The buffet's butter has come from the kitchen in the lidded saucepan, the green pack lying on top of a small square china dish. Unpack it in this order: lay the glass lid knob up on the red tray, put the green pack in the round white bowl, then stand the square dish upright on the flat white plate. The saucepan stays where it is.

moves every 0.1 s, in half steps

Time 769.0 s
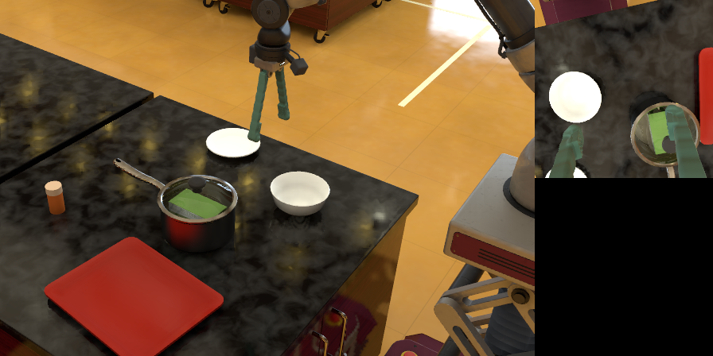C535 R509686559500600499444499417096e584571538

R504500498500500500476
R488504498502498504500
R468514498504494508500
R446528497507488513500
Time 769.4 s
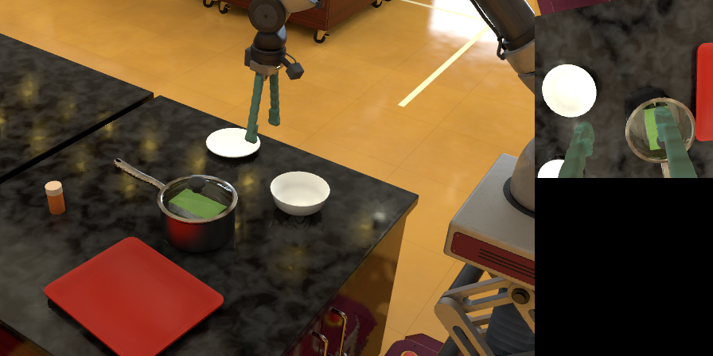C535 R504688559496600501447499415072e582572538

R427540498509486518500
R414548498511484522500
R412552498510484523500
R418556500511482524500
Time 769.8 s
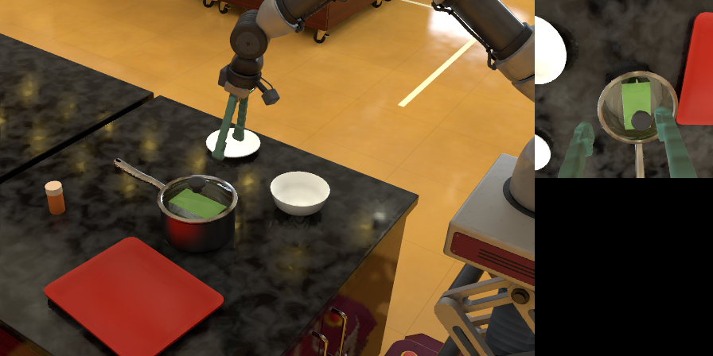C535 R485700560481598507458498409072e573581538

R423562500511480527500
R437562498511480527500
R456554500513482526500
R474542500509486520500
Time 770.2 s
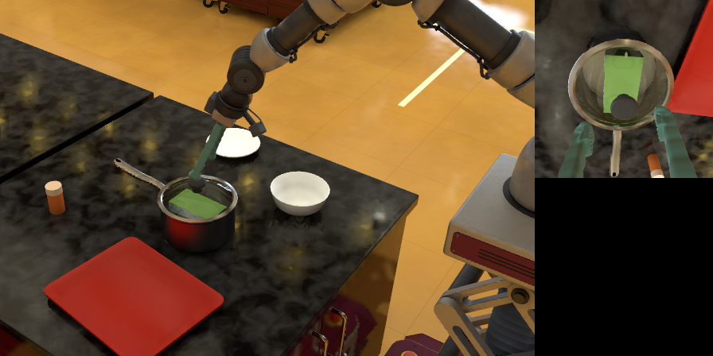C535 R473713560463592511471500404072e566591538

R488530498506490515500
R497514500
R501504498502498504500
hold
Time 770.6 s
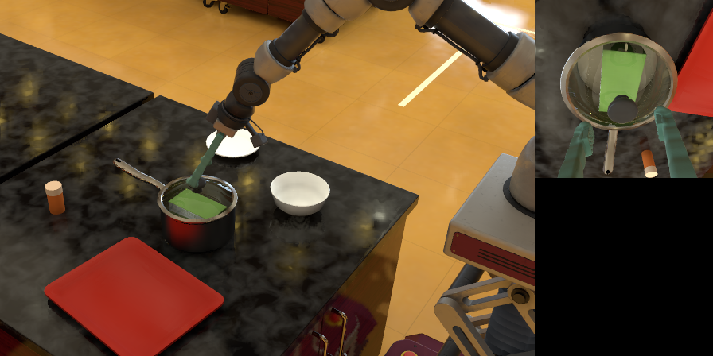C535 R471716560458590511474500403072e564593538

hold
hold
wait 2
R505498497
hold
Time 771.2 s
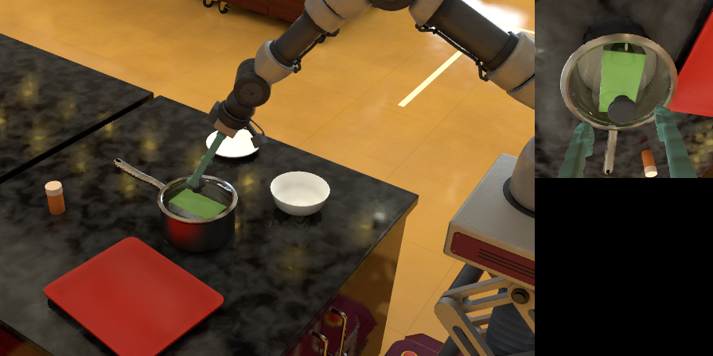C535 R472716560458590511474500403072e564593538

hold
R501500498
R496520499
R490538500
R487542500
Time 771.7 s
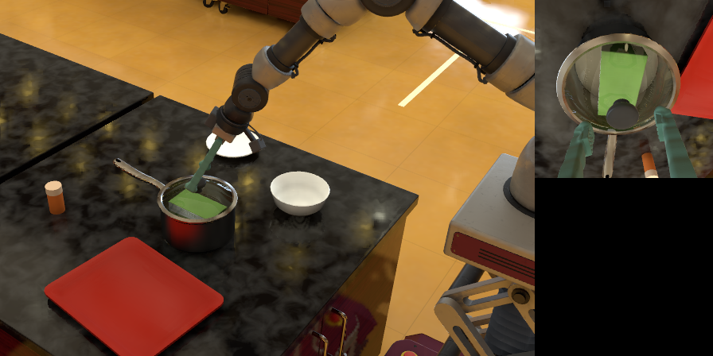C535 R470720560458590511474500403072e562596538

R492532501
R498514499
hold
hold
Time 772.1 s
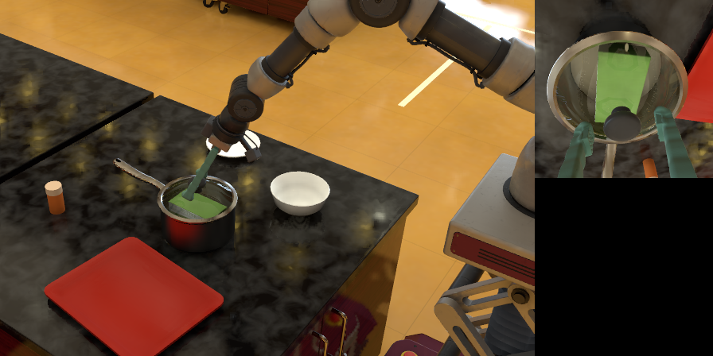C535 R469725561458590511474500403072e560600538

hold
R501498498500500500460
R503498497500500500460
R504498498500500500460
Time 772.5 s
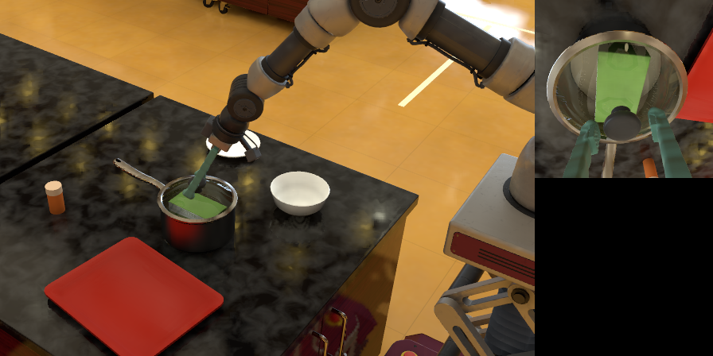C535 R469725561458590511474500403045e560600538

R504498498500500500467
hold
hold
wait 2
R498478490502496501500
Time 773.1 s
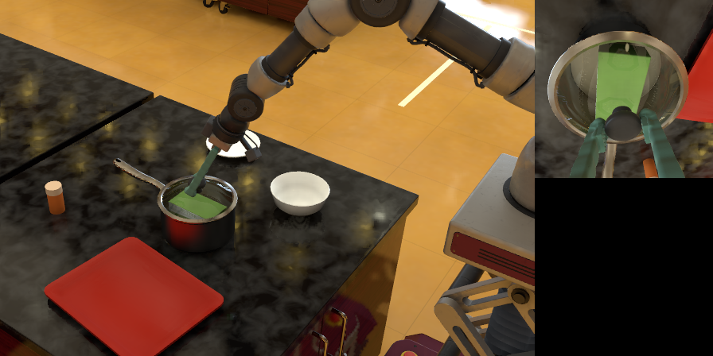C535 R469725561458590511474500403038e560600538

R492458478502492501500
R479450450500490500500
R469460424500488500500
R459476408500490500500
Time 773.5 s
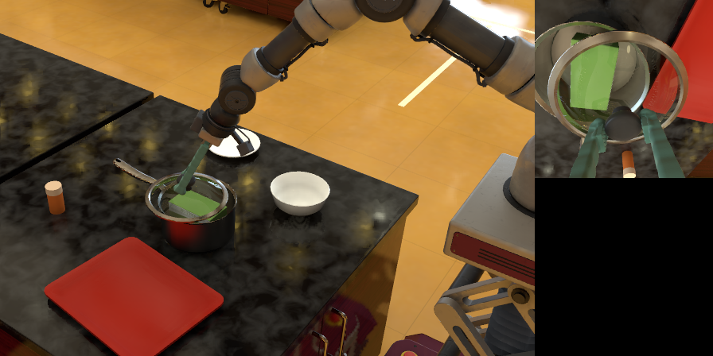C535 R463716549457590508482500402038e561597535

R457490404500490500500
R457500404502490501500
R457506404500492503500
R458510402499492502500
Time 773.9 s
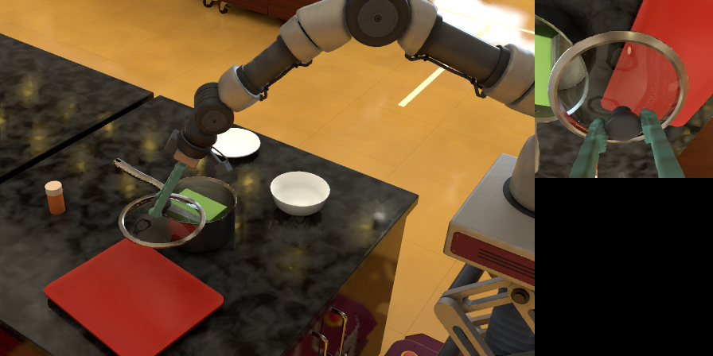C535 R452717528457590505489500401038e556603523

R460514403500490500500
R462526410500488503500
R464540414500488503500
R472556429500488500500
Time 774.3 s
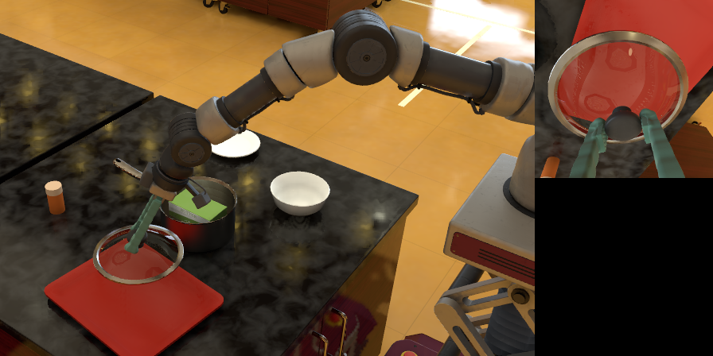C535 R443725508457590501497500400038e550615513

R481568444500488500500
R491568467500490503500
R498562480500492503500
R502548491499494502500
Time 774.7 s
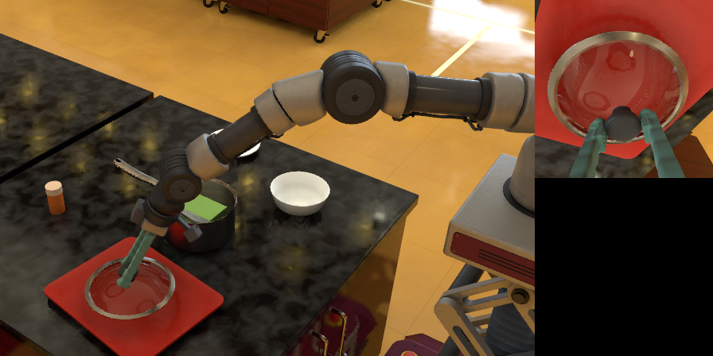C535 R440740502457590499504500400038e546632510

R505534497
R507518498500498500500
R508506496
hold
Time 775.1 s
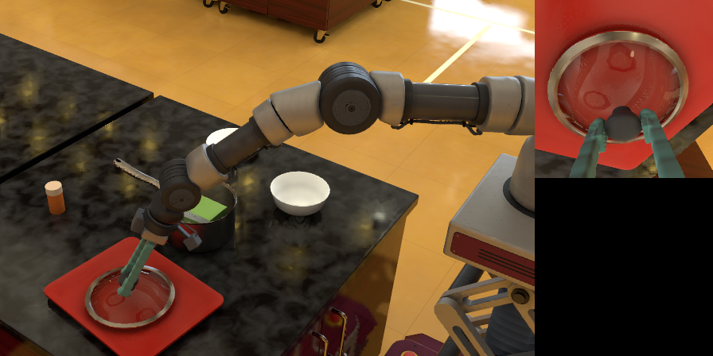C535 R440745502457590498505500400038e546638510

hold
R507500498502498501532
hold
hold
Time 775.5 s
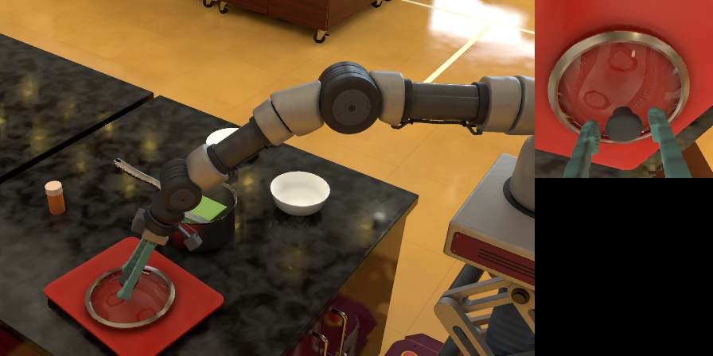C535 R440745502456590498506500400068e546638510

hold
hold
hold
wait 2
R513472500498508496516
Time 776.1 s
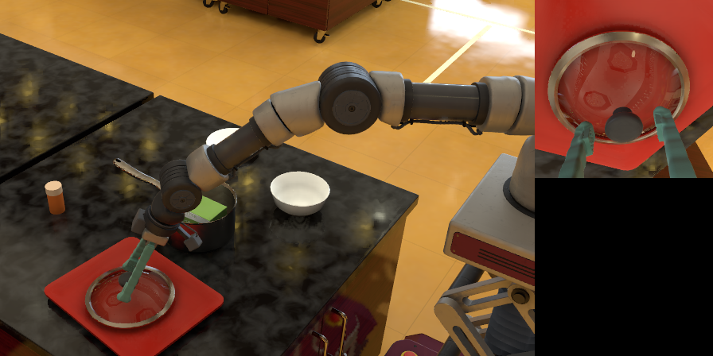C535 R440745502457590498505500400071e546638510

R521446506498516490500
R530428527496522486500
R541426551494528482500
R551440574495528481500
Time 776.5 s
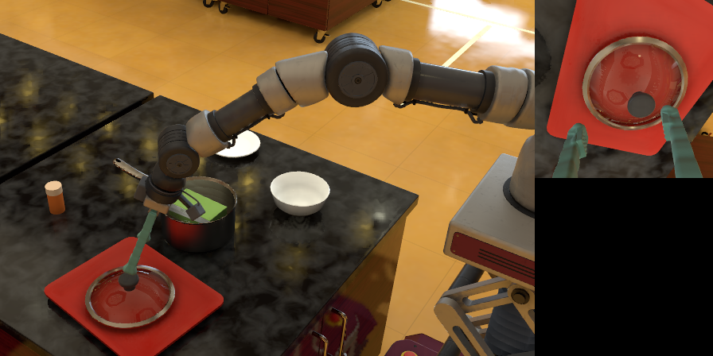C535 R446730511467594501487497401086e547625512

R555460585497526482500
R553476594495524483500
R552486601497522485500
R552492604497520485500
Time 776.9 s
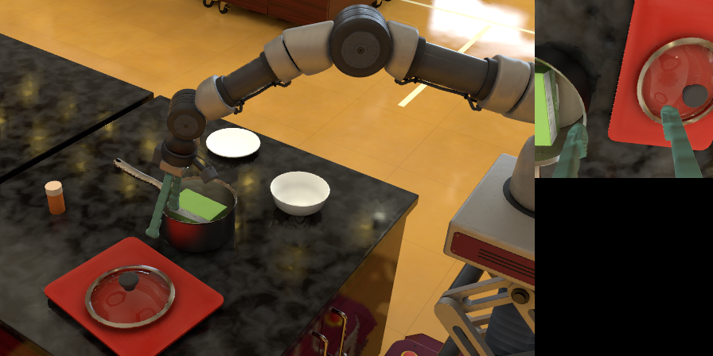C535 R457726532479598503469496405086e550617523

R552496601496518486500
R550504597497518487500
R550510594498522486500
R546520580495524483500
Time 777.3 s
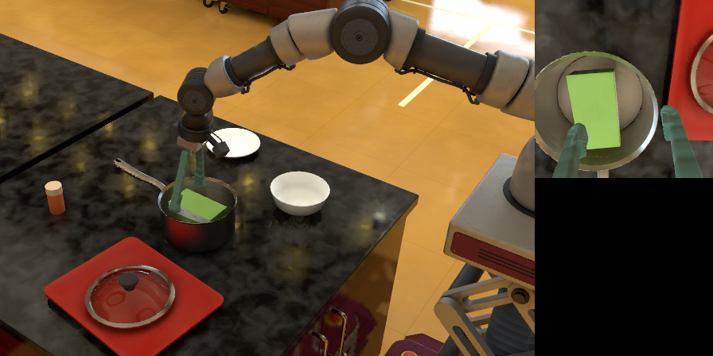C535 R467727554490599503454498411086e552616535

R538530561495524483500
R525530533497518487500
R514522508499512492500
R508510499501506496500
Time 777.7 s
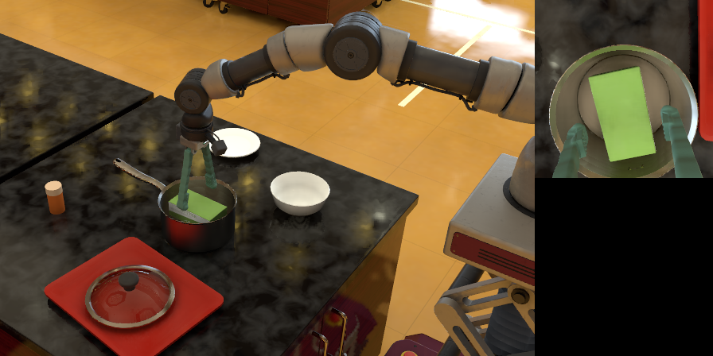C535 R470733560499600501443500418086e551627540

hold
hold
hold
R507520495
R507542495
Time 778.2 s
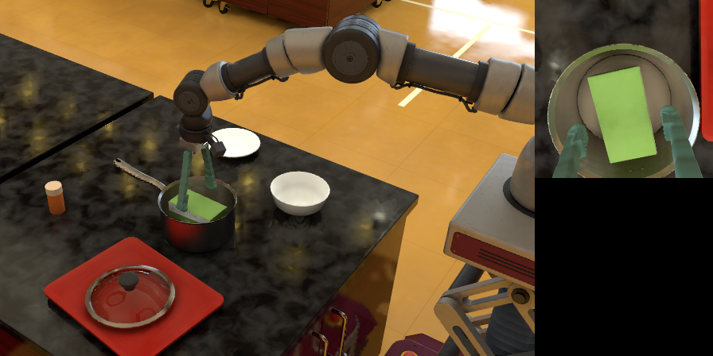C535 R470735560499600501443500418086e550629540

R509546495
R508530496500498503500
R508514496
R508502496
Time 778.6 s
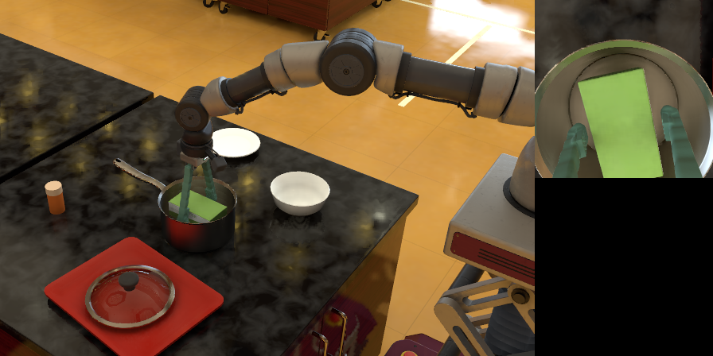C535 R470743560498600501444500417086e550635540

hold
hold
R508496496500500500474
hold
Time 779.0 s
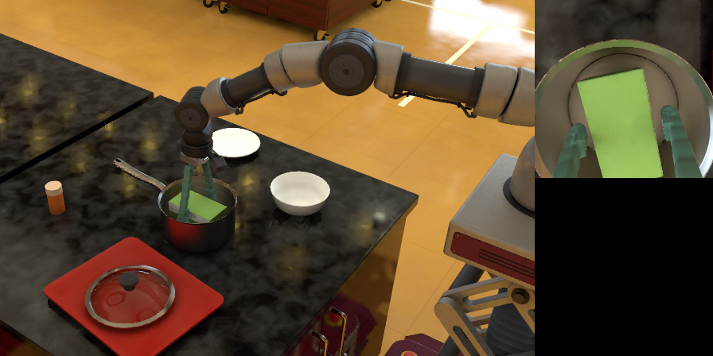C535 R470743560498600501444500417086e550635540

hold
hold
hold
hold
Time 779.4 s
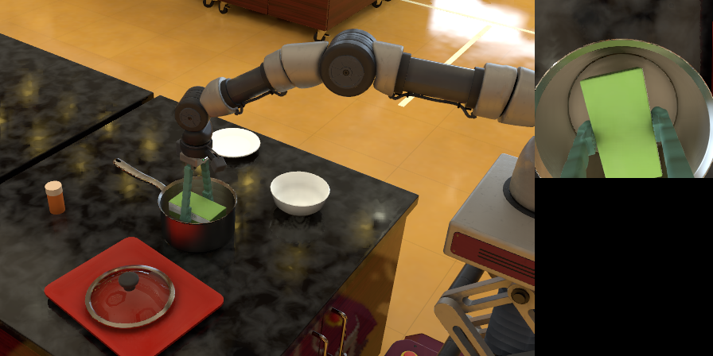C535 R470743560498600501444500417064e549635540

R507474498503500505500
R507448498507500508495
R504416498508500512500
R506404499509498515500e513444506
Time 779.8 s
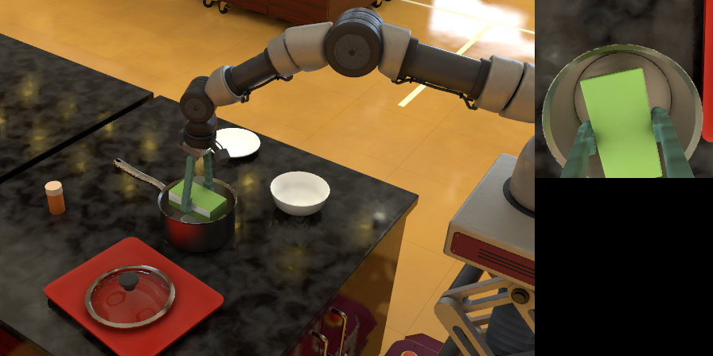C535 R470733560493600505444500417064e552621538

R520410511510498516500e524432509
R545428524512498517500
R567460531512498517500
R585494538510498516500
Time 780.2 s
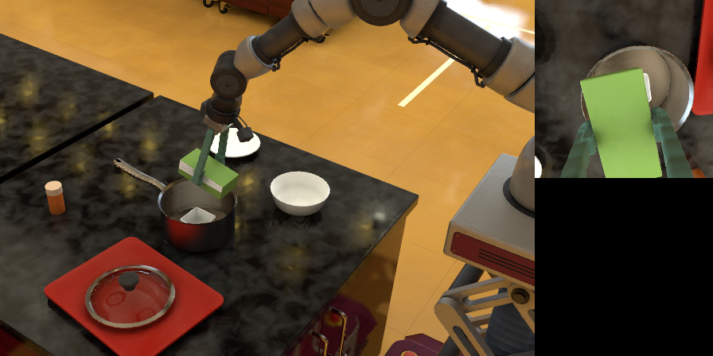C535 R478719565479597513445499416064e561597537

R594512542510500513500
R596514544508500512500
R593514541508498512500
R593514541510498513500
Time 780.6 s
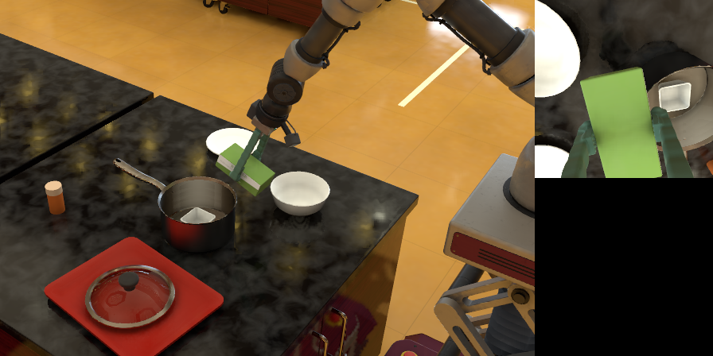C535 R499722575468593519446499416064e569587539

R591514540510500513500
R591516540508500512500
R587518539507500511500
R576520536507498511500
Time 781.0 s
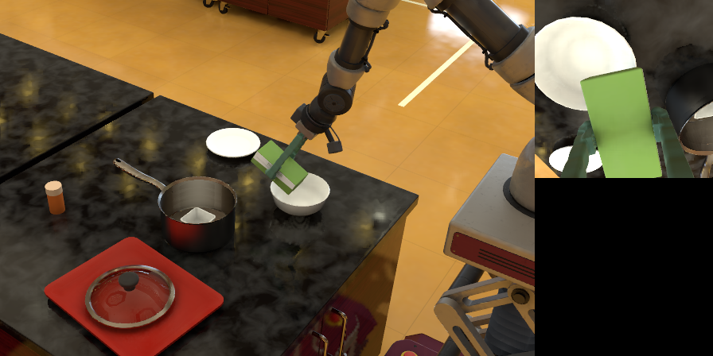C535 R518726584459588525446499416064e572585542

R552518521508498509500
R528516510507500508500
R512508502503500505500
R506500499
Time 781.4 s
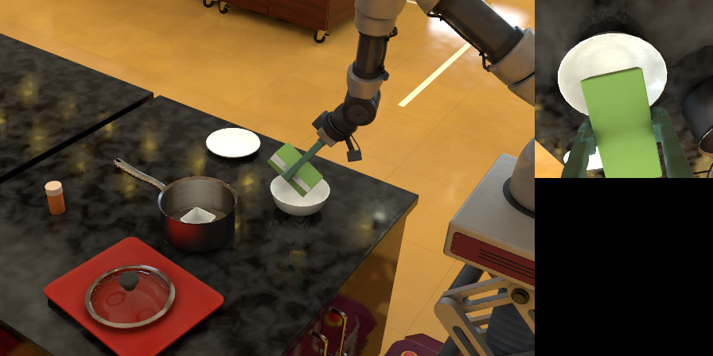C535 R526729588454584529447500415064e570588545

hold
hold
R501498498502500501500
hold
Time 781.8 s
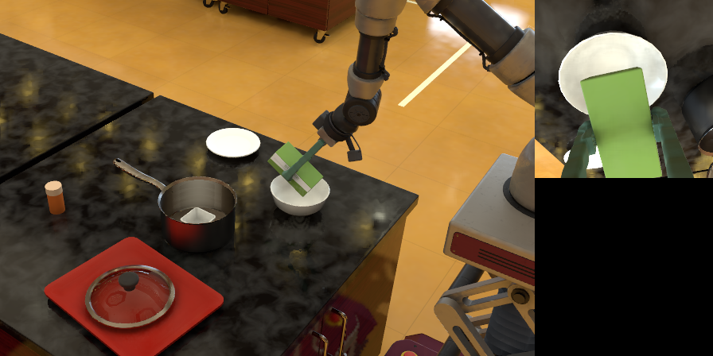C535 R526729588453584529447500415064e570588545

R503508497
R503526497
R501542498
R503548497
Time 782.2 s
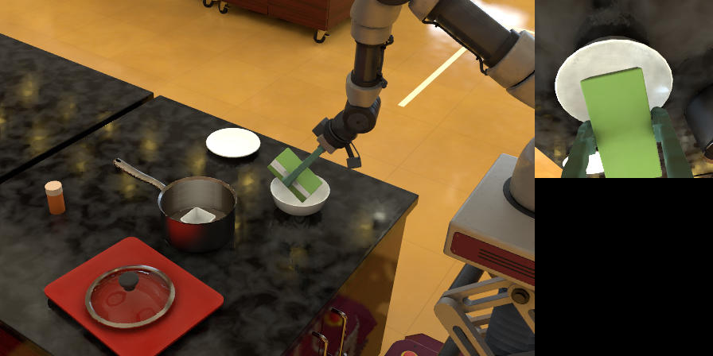C535 R526735588453583529447500415064e567594546

R503542497
R504534498
R503522500
R503512497
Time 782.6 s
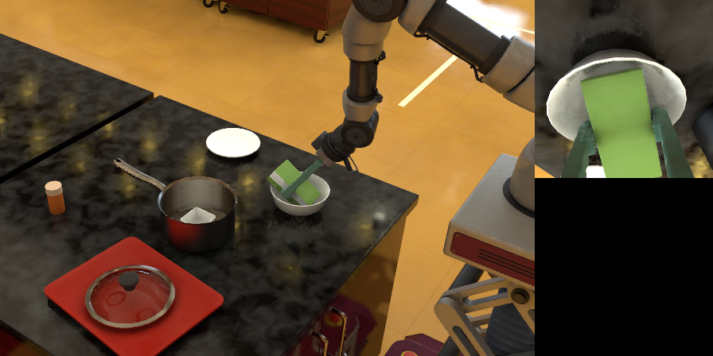C535 R526743589453583530447500415064e563601548

R502506494498500499500
hold
R503504497
hold
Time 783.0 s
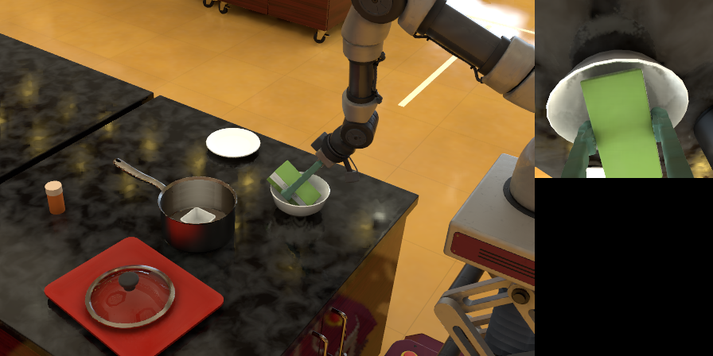C535 R526743588453583529447500415063e563601548

hold
R501498498500500500500
hold
hold
hold
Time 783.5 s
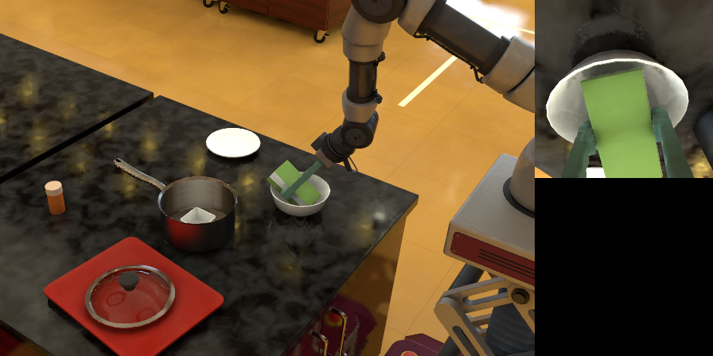C535 R526743589453583530447500415064e563601548

R501498498500500500513
hold
hold
hold
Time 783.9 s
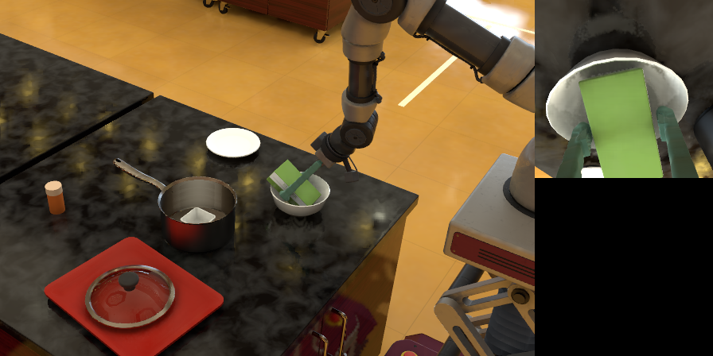C535 R526743589453583530447500415077e563601548

hold
hold
R511482493
R517462485498500499500
R518436478497500497500
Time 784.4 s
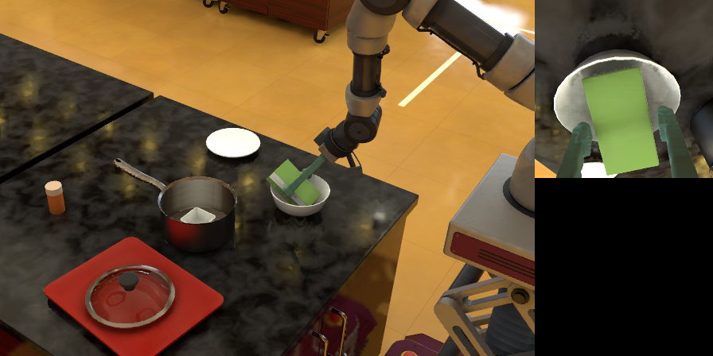C535 R528738587454584529447500415077e565597547

R511422473497502497500
R475436467498502496500
R436460461497500495500
R412478460497500495500
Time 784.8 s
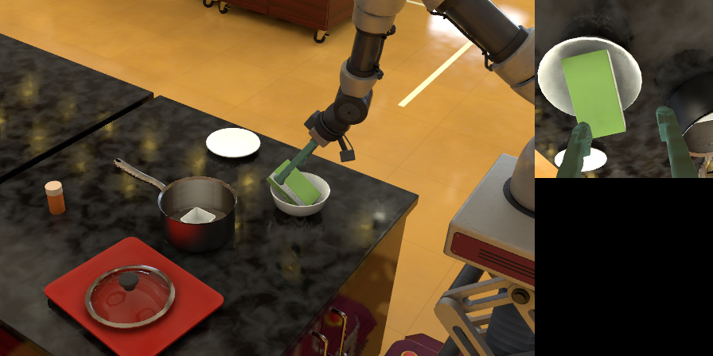C535 R519726580457586527446500416077e570585539

R408488464498502496500
R406492463500502497500
R406492463498502499500
R406492463497500497500
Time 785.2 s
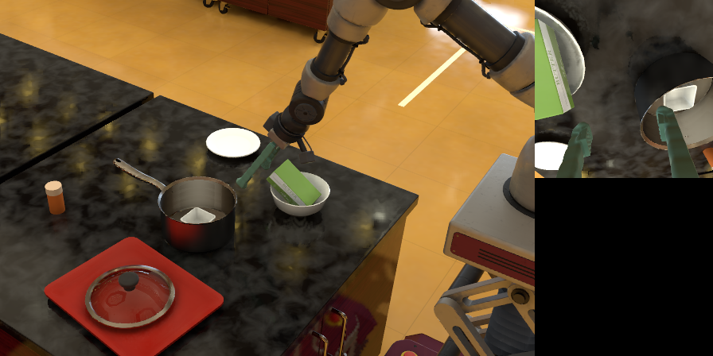C535 R498724572459588526445500416077e565588529

R408492464498500496500
R410496466
R409504463498502499500
R418524468497502497500
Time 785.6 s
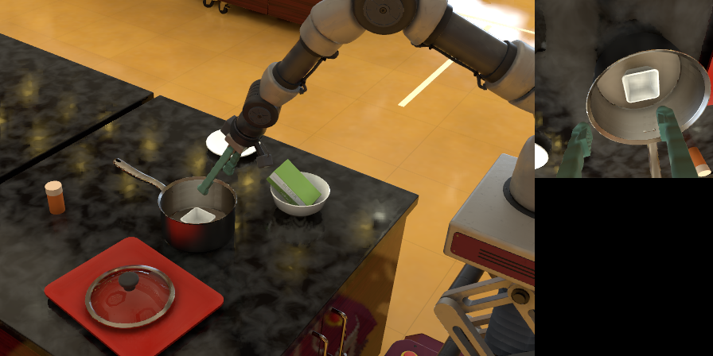C535 R477725564462589525444500417077e559596523

R429546474497500497500
R455566482498500499500
R480570489498500499500
R495556496
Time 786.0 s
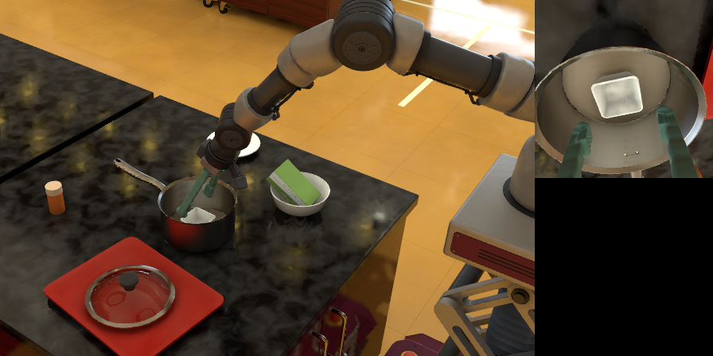C535 R468739561465591523444500417077e552612522

R501534498500500500500
R504516498
hold
hold
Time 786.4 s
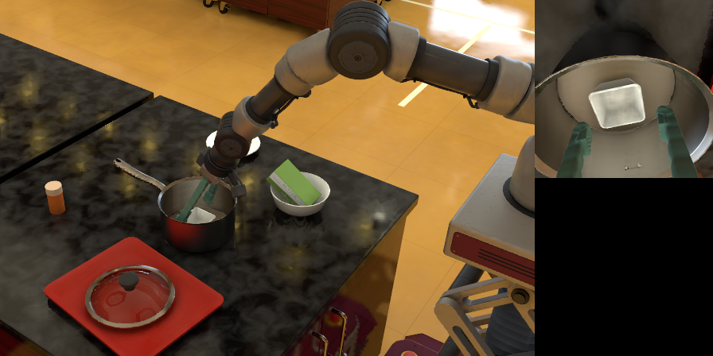C535 R468743561465591524444500417077e550616522

hold
R503510500504500508509
R502522501507500513500
R502532501510500516500
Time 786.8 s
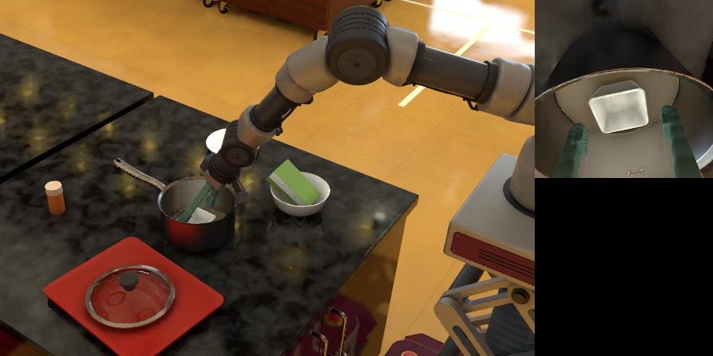C535 R468746562460588527444499417086e549618520

R500532500512500517500
R501526498510500513500
R501514498507500508500
R503504500503500505500
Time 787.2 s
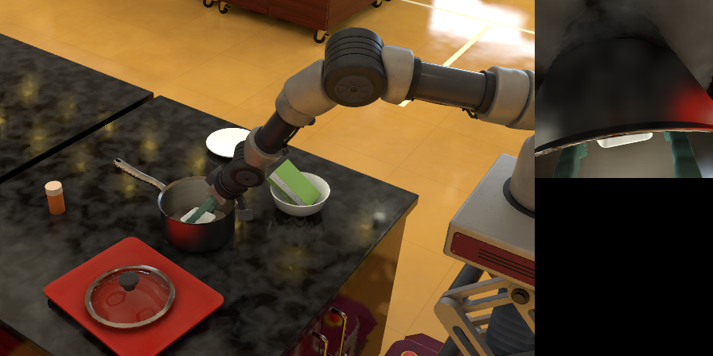C535 R468751562453582532444499417086e548624512

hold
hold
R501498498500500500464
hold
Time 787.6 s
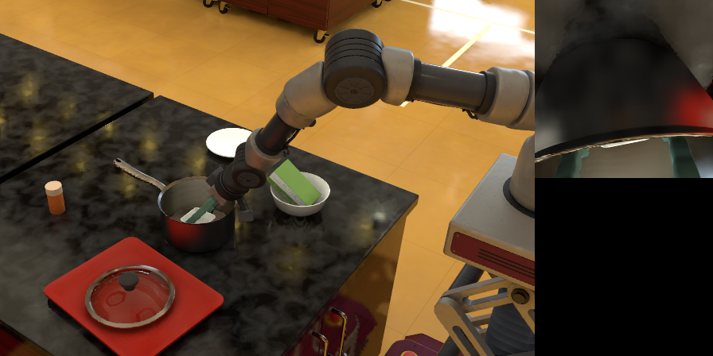C535 R468751562452582532444499417071e547625512

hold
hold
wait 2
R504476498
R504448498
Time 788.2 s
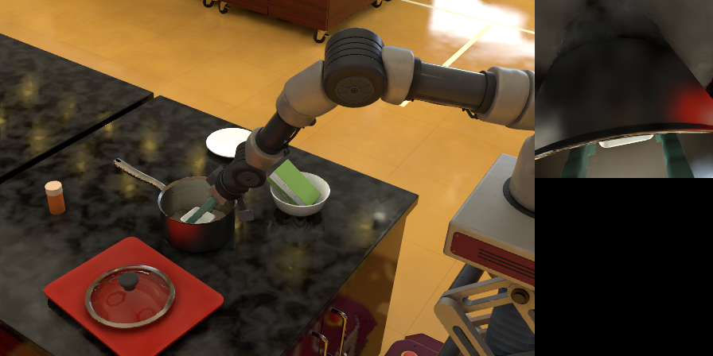C535 R468749562452582532444499417065e548623512

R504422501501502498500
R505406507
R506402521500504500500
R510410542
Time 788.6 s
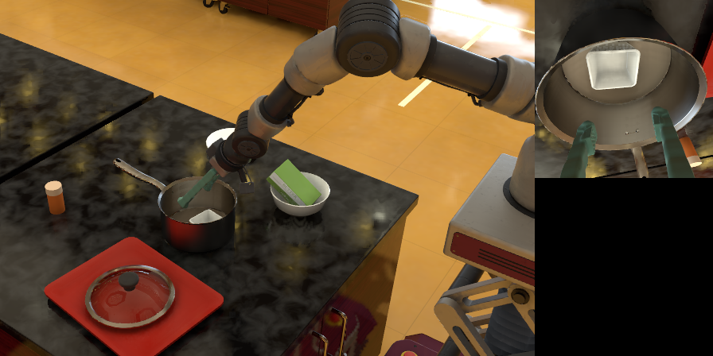C535 R468730565452581533443500418064e553608512

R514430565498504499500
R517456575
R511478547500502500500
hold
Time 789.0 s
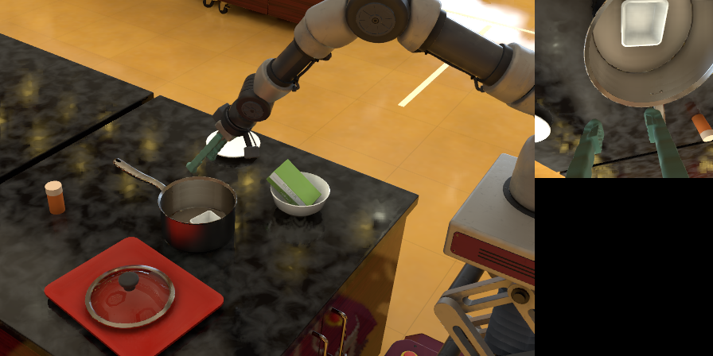C535 R471720578454582533441499420050e557600524

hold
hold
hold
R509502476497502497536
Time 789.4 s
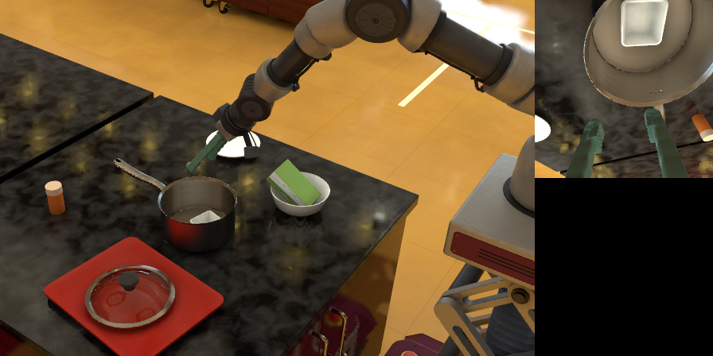C535 R471720578454582534441499420050e557600523

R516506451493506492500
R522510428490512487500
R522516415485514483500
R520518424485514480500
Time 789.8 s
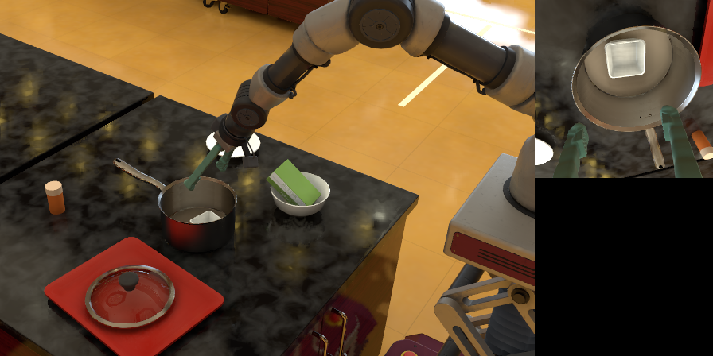C535 R475723564463588530435498424086e557599515

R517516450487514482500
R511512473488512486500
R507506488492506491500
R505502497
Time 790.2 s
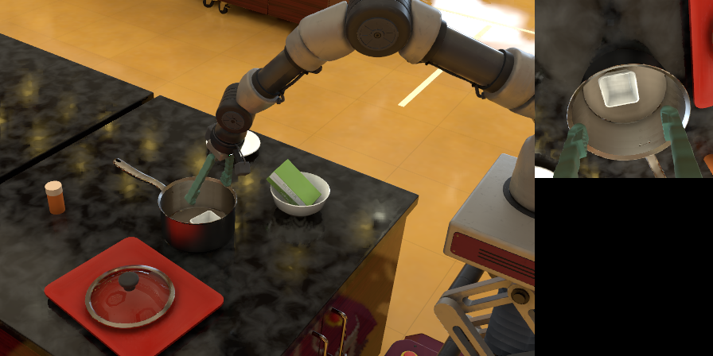C535 R477726556476594525429500430086e555602514

hold
hold
R501498498500502500500
hold
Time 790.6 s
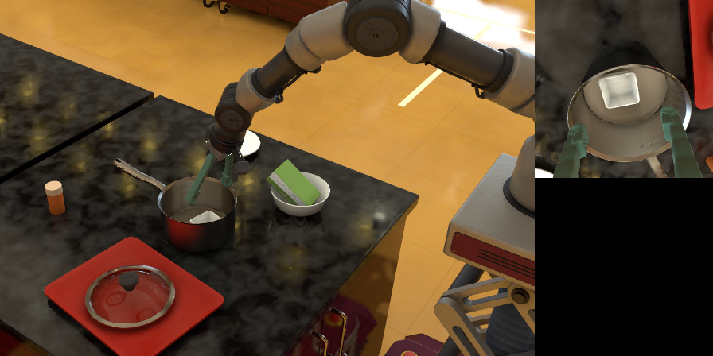C535 R477726556476594524428500431086e555602514

hold
R499518504503500503500
R495544509506500505500
R490570512509500508500
